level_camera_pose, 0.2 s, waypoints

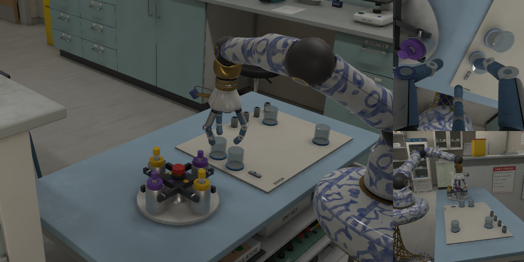R 93 631 1265, 0 100 1, 76 -1 65, 61, tips 0 -39 147, 34 19 147, -34 20 147. Base. Camera 764, 1 44 90, 100 -3 0
R523658566500600501576499565061t500500500i500500500m500500500 B500500500

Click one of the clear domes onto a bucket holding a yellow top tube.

R530663574500600501579500561061i499500500
